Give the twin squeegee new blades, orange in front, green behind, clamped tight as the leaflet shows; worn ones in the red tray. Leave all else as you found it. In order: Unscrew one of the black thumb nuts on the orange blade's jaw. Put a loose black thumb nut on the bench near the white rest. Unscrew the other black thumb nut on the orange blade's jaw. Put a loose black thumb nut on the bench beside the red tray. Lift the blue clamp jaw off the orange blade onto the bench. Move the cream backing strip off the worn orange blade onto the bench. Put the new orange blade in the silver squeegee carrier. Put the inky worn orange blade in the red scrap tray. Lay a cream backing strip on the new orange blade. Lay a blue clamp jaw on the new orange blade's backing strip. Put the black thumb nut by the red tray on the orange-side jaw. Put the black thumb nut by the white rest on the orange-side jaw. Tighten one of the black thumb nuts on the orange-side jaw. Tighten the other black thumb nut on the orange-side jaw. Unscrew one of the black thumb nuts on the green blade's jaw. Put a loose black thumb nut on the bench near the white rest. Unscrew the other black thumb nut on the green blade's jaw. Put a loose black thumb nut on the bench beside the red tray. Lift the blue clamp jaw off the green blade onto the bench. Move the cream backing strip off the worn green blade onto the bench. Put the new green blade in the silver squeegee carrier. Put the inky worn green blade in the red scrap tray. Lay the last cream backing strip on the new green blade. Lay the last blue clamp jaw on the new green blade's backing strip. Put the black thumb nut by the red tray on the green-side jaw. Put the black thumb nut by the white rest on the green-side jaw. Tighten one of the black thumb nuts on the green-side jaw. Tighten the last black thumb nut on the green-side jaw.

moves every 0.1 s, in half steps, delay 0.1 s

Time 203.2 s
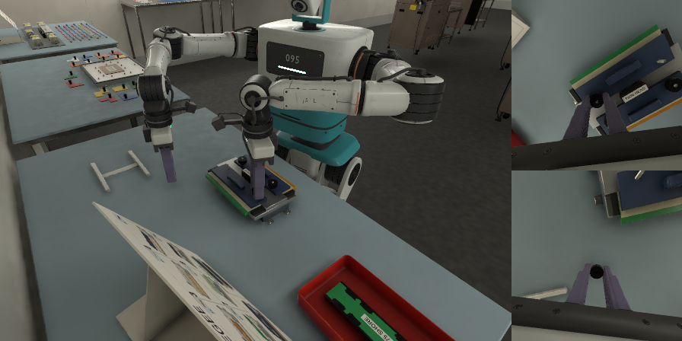C536 R439630423500600500527500404026e432555497 L502624397500600500479500598026e575553382

L500500500500502500512
hold
hold
hold
hold
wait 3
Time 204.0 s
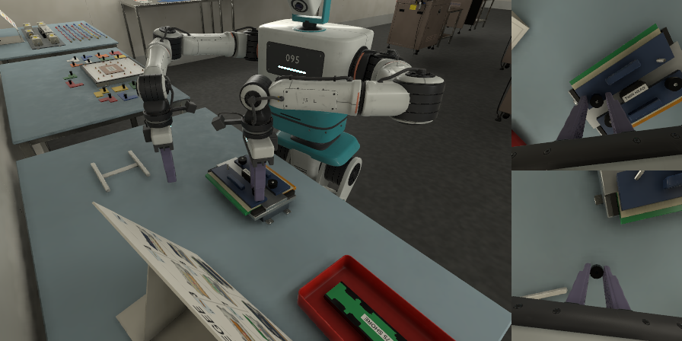C536 R439630423500600500527500404026e432555497 L502624397500600500480500598038e575553382

R506498501
R532486502
R562470503 L500496500500500500522
R592456504 L500472500
R610448507e520460482 L504448498
R612450509e525460477 L528438487
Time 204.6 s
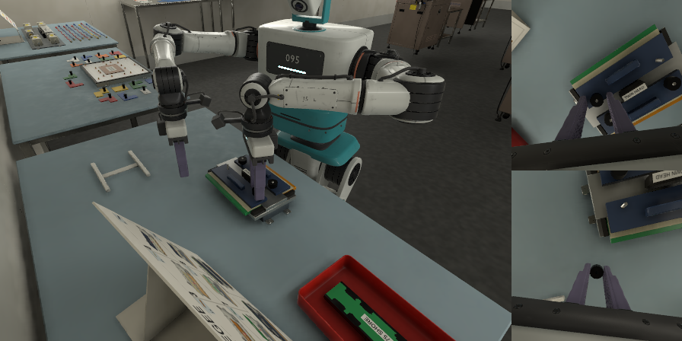C536 R452624423500600500527500404026e433551496 L502621397500600500480500598052e575552383

R602458508e527470473 L554440472
R588474504e525480475 L567458463
R572490504 L569476462
R544508503 L562484465
R518522500 L556488472
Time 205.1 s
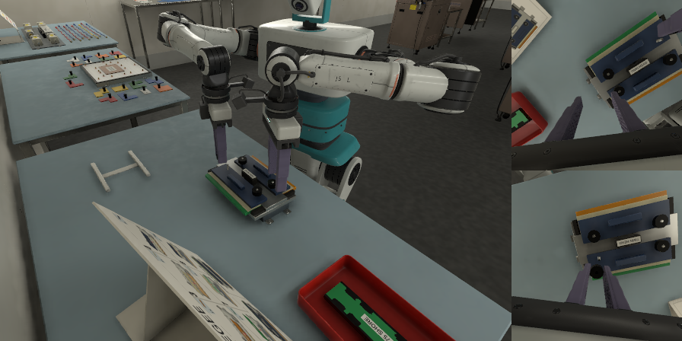C536 R478615425499600500527500404026e440544489 L515608390500600500480500598060e590548382

R504520500 L543492477
L532494482
L517496490
hold
hold
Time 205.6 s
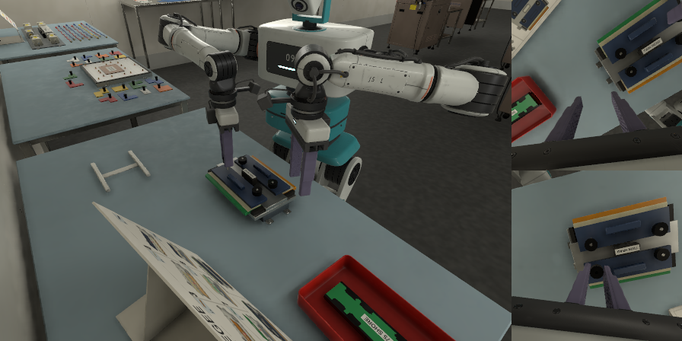C536 R481618425500600500527500404026e441545488 L526606384500600500480500598060e600549382

hold
hold
R500502500
R500504500500508500500
R500508500500544500500
R500508500500576500500
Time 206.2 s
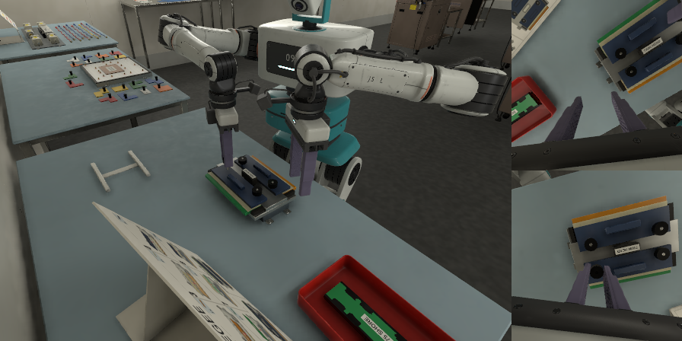C536 R481619425500600500525500403026e441545488 L526606384500600500480500598060e600549382

R500504500500556500500
R500502498500520500500
hold
R500500500
R500502500
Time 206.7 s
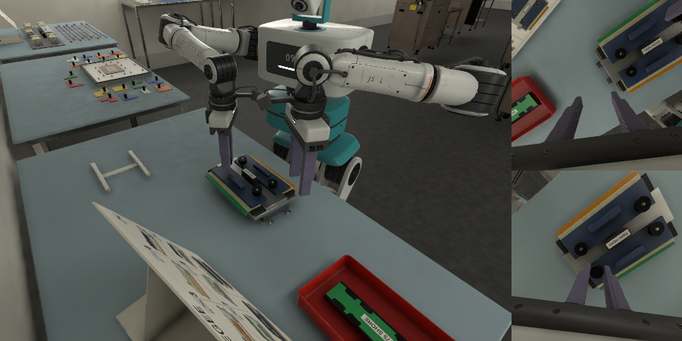C536 R481620425500600501488501401026e441545488 L526606384500600500480500598060e600549382

R500512500
R500522500500508500500
R500516500500544500500
R498506498498584502500e504484502
R498502498498602502500
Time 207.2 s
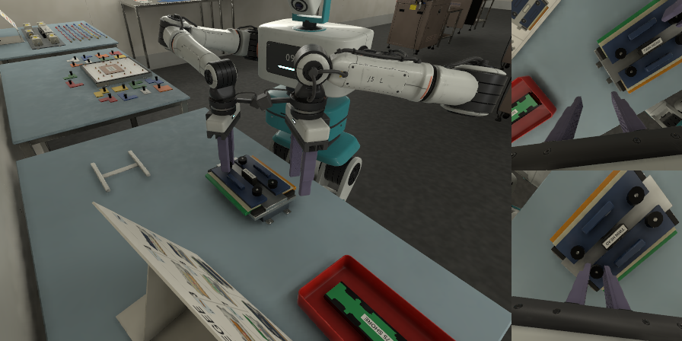C536 R481623425500600501465501406026e441546488 L526606384500600500480500598060e600549382

R498502498500598502510
R500502498500562502503
hold
hold
R500502500
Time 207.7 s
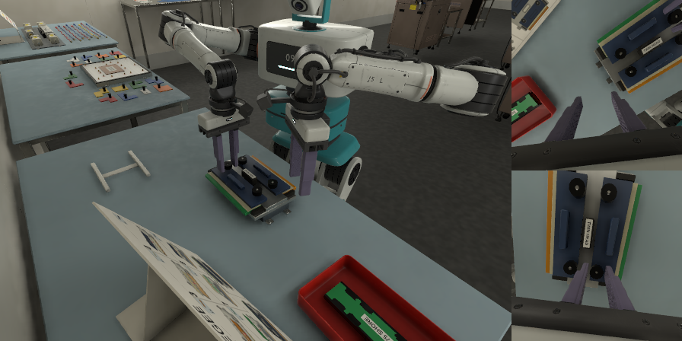C536 R481623425500600501420500440036e442542488 L526606384500600500480500598060e600549382

hold
hold
R498500500
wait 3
R494498517
R486496531
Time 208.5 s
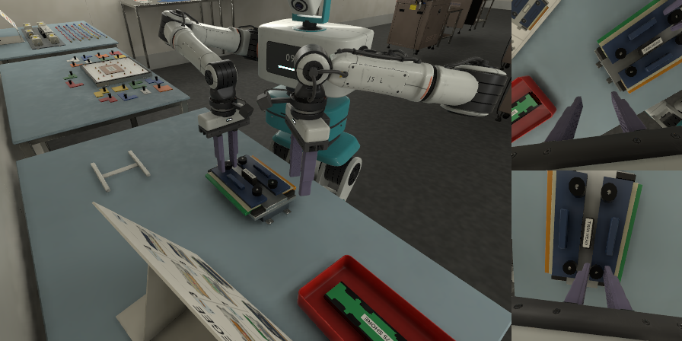C536 R480623425500600500420500440029e442542488 L526606384500600500480500598060e600549382

R482498518
R487498494
R512500465
R536500448
R533500461
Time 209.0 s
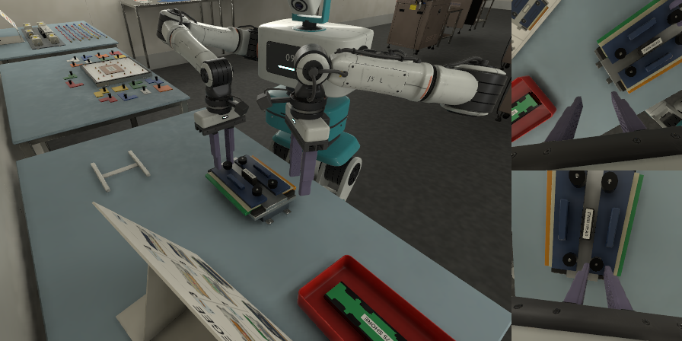C536 R479623426500600501420501440030e441543489 L526606384500600500480500598060e600549382

R517500494
R490500531
R466500548e464488548
R468500537 Le500492502
R481500504
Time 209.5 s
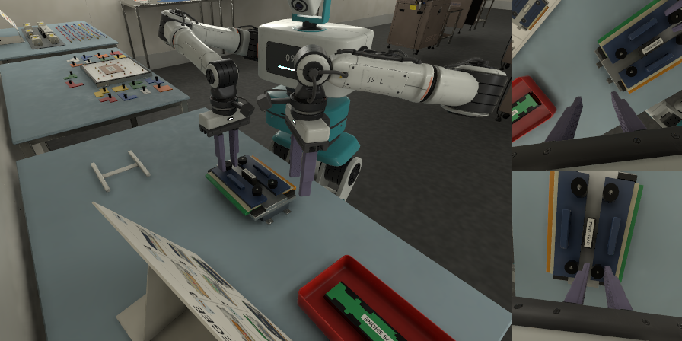C536 R480623427499600500420499440029e441542490 L526606384500600500480500598060e600549382

R512500467
R536502448
R533500461498502500500
R517500494
R490500533
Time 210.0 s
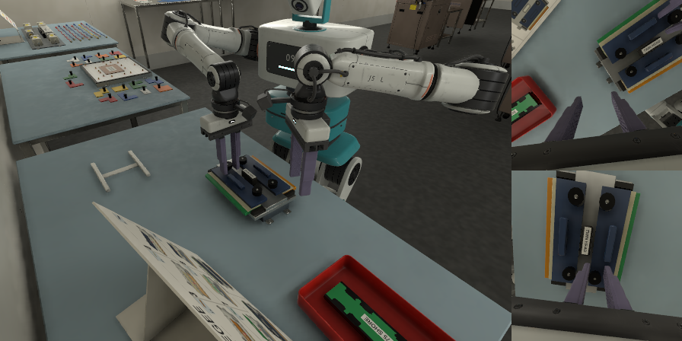C536 R483623422500600501420501440029e445543485 L526606384500600500480500598060e600548382

R466500550
R468500537
R481500504
R510500467
R534502448
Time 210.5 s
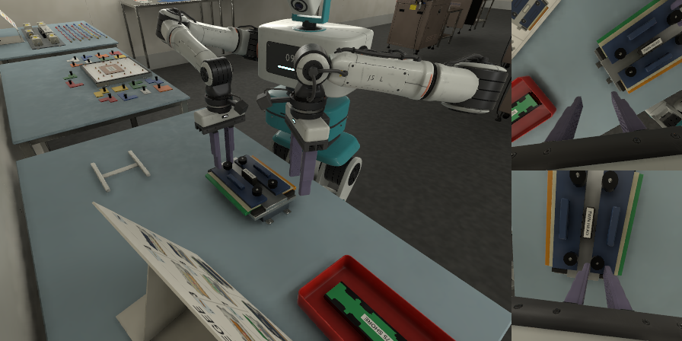C536 R478623428500600500420500440029e439542491 L526606384500600500480500598060e600548382

R532502463
R517500494
R490500531
R466500550
R468500537
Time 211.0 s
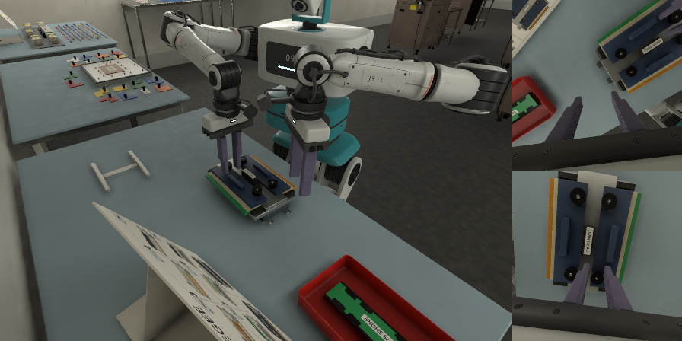C536 R482623424500600500420500440030e443543487 L526606384500600500480500598060e600548382

R481500504
R510502467e523498472
R534502450
R531500461
R517500494
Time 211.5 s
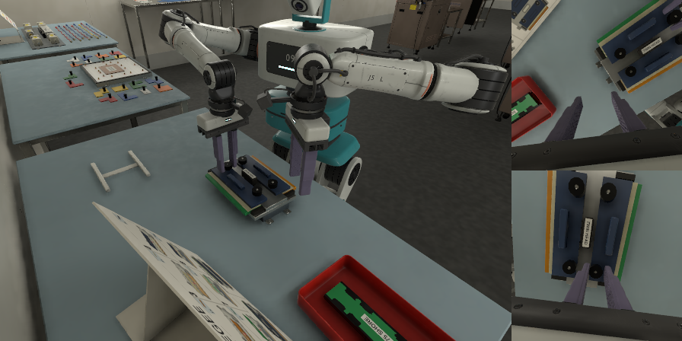C536 R481623423500600501420501440029e443542486 L526606384500600500480500598060e600548382

R490500533
R466500550
R466500536
R481500504
R510500465
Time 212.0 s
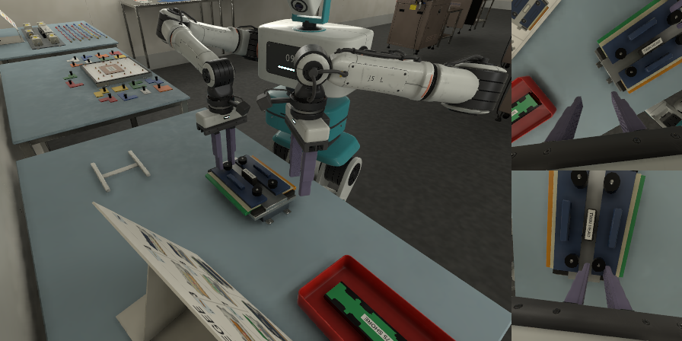C536 R478623429500600500420500440029e439542492 L526606384500600500480500598060e600548382

R536500448
R533500461
R517500494
R490500533
R466500550
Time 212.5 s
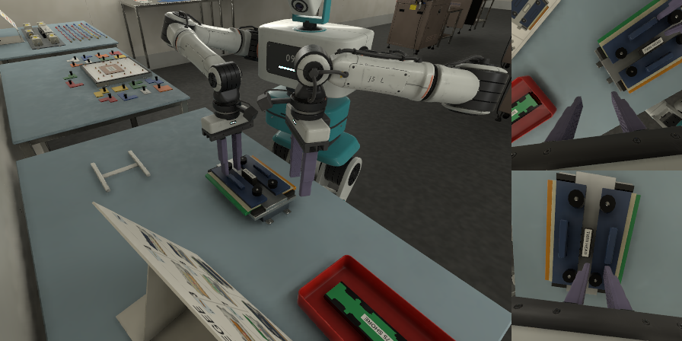C536 R484623422500600501420500440029e445543485 L526606384500600500480500598060e600548382

R468500537
R481500504
R510500467
R534502448
R531500461
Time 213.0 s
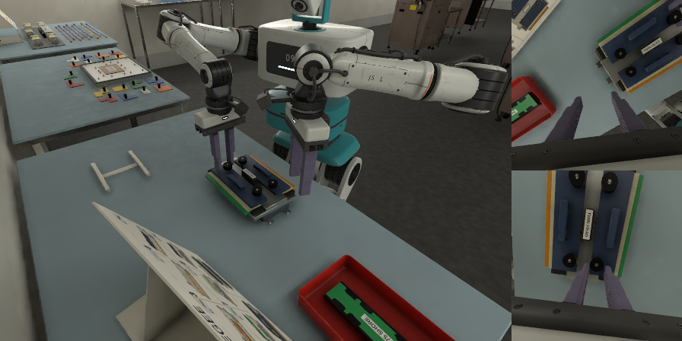C536 R479623426501600501420501440030e441543489 L526606384500600500480500598060e600548382

R517500496
R490500533e481486526
R466500550
R468500537
R482500502
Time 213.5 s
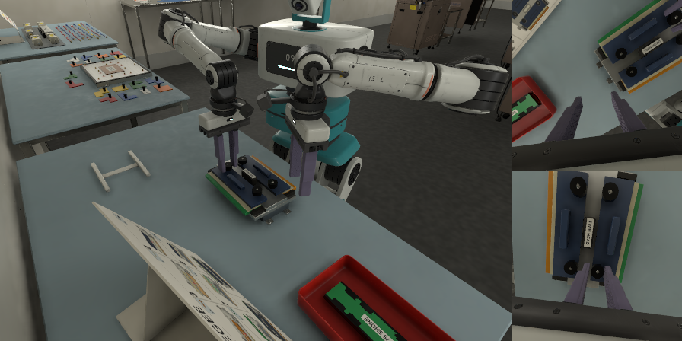C536 R480623427500600500420500440030e440542490 L526606384500600500480500598060e600548382

R510500465
R536500450
R533500461
R517500494
R488500533
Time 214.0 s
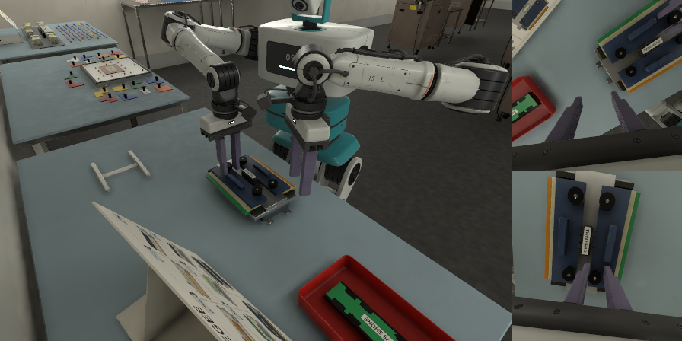C536 R483623422500600501420501440029e445543485 L526606384500600500480500598060e600548382

R466500550
R468500537
R481500506
R510500469
R534502450
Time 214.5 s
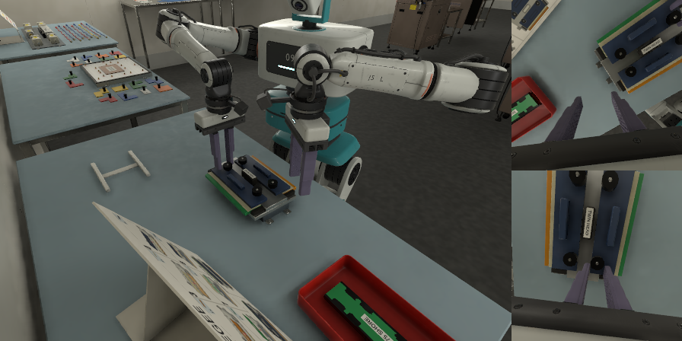C536 R478623428500600500420500440029e439542491 L526606384500600500480500598060e600548382

R535500456
R519500490
R490500531
R466500552e464486548 L500498502
R467502543
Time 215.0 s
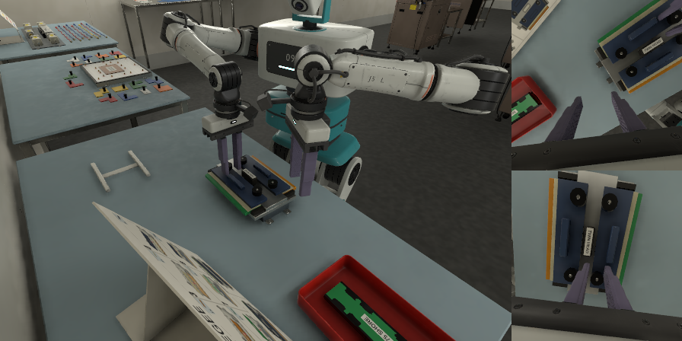C536 R483623423500600499420500440030e443543487 L526606384500600500480500598060e600548382

R486500515
R506500487
R517500474
R514500481
hold
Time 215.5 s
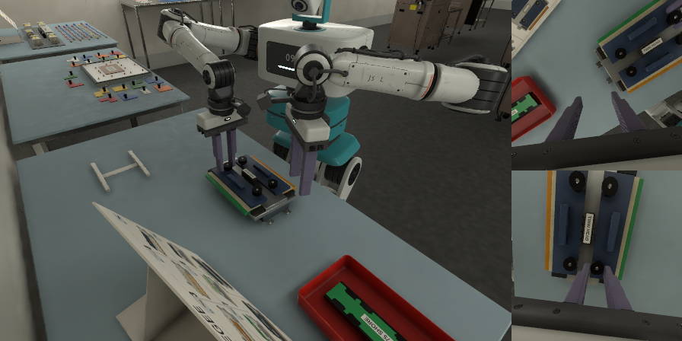C536 R480624426500600500420500440029e441542489 L526606384500600500480500598060e600548382

hold
hold
R500500500500500500471
hold
hold
hold
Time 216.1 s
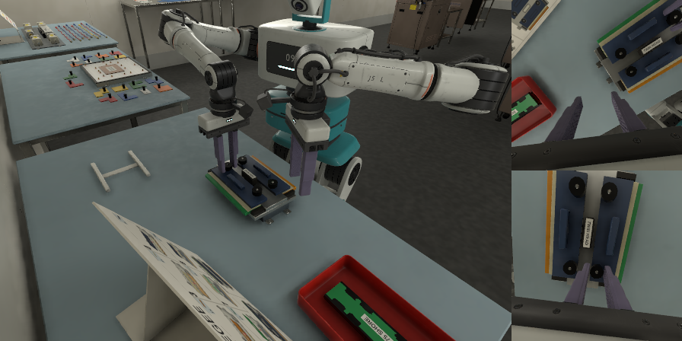C536 R481624425500600500420500440028e442542488 L526606384500600500480500598060e600548382

R500500500500506500500
R500500500500544500500
R500500500500586500500
R500500500500604500500
R498500500500608502500
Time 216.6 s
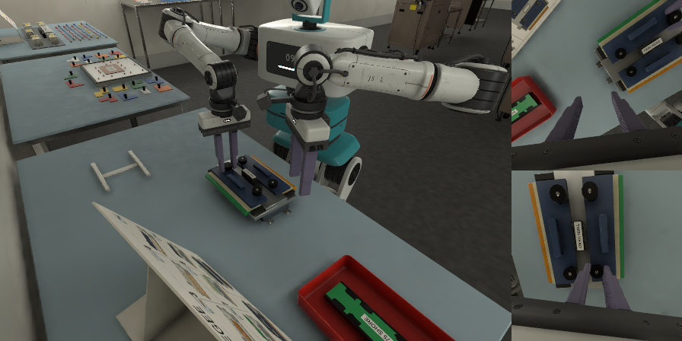C536 R481624425500600500405500468026e442541488 L526606384500600500480500598060e600548382

R500500500500608502500e512476499
R500500500500600500500
R500500500500562500500
R500500498500524500500
R500500500500508500500
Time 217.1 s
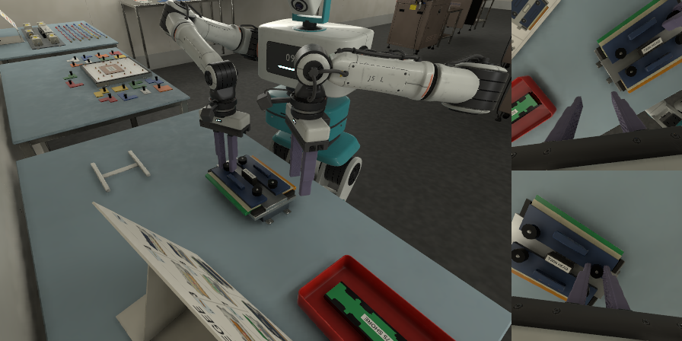C536 R481624425500600500414500550025e445536488 L526606384500600500480500598060e600548382

hold
hold
R500500500500548500500
R500500500500586500500
R500500500500564500500
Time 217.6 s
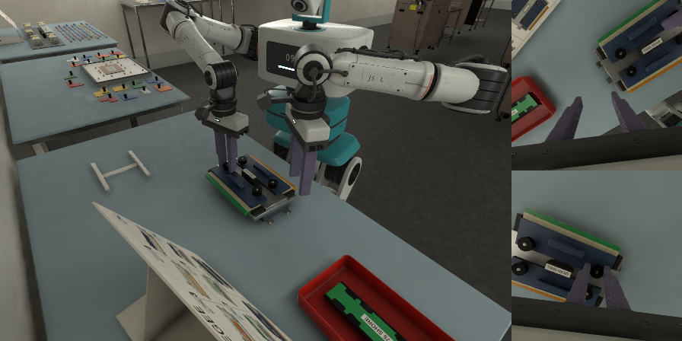C536 R481624425500600500428500570027e445536488 L526606384500600500480500598060e600548382

hold
hold
hold
R500500500500502500512
hold
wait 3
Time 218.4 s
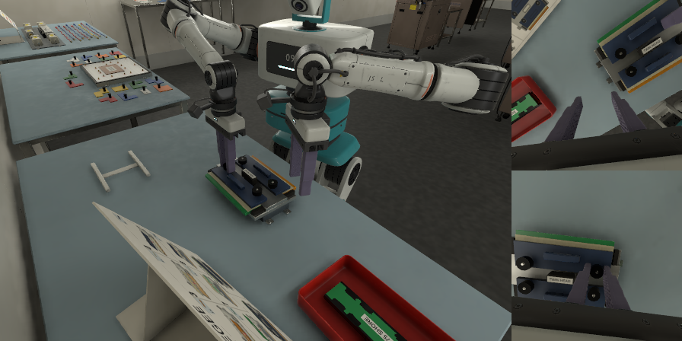C536 R481624425500600500442500582027e446534488 L526606384500600500480500598060e600548382

hold
R498482500500500500522
R498448500
R486430519e496460534
R466434554
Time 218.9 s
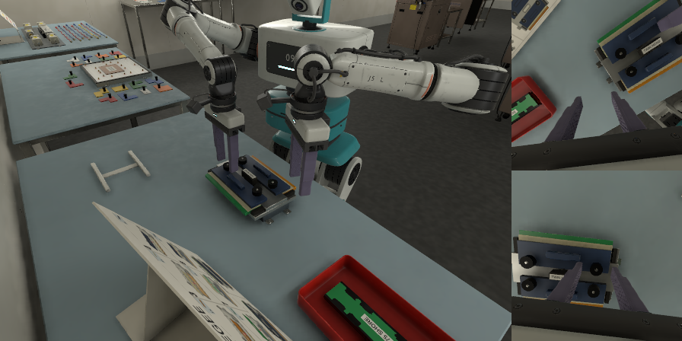C536 R480618425500600500443500582060e446532489 L526606384500600500480500598060e600548382

R451452573
R451470573
R459484562
R469490547
R480494530
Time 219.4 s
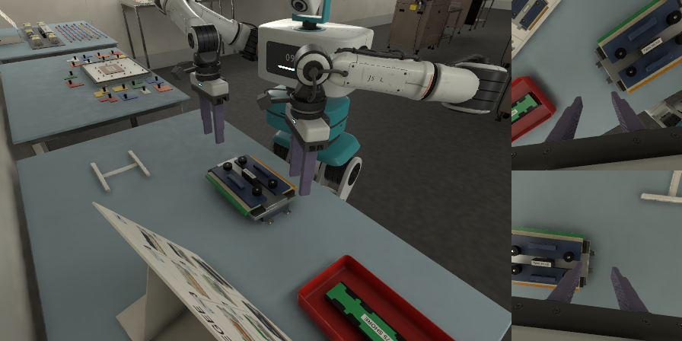C536 R469607442500600499443501582060e437525509 L526606384500600500480500598060e600548382

R490496513
hold
hold
hold
hold
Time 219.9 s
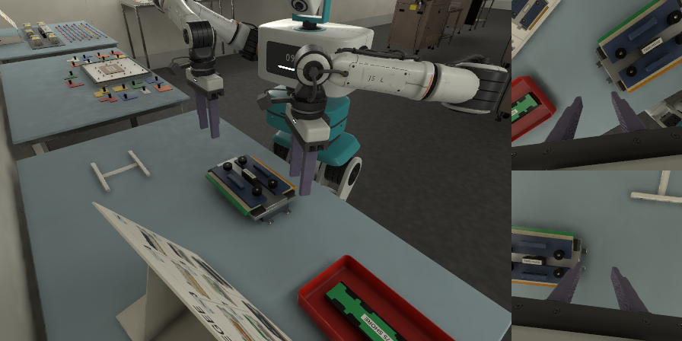C536 R467606446500600500443500582060e436526513 L526606384500600500480500598060e600548382

hold
hold
hold
hold
hold
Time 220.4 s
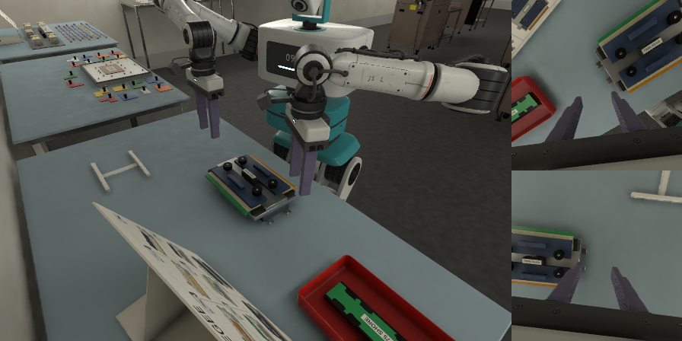C536 R467606446500600500443500582060e436526513 L526606384500600500480500598060e600548382

hold
hold
hold
hold
hold
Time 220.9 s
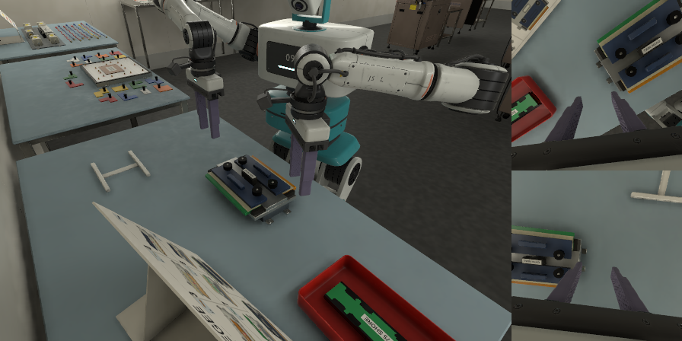C536 R467606446500600500443500582060e436526513 L526606384500600500480500598060e600548382

done
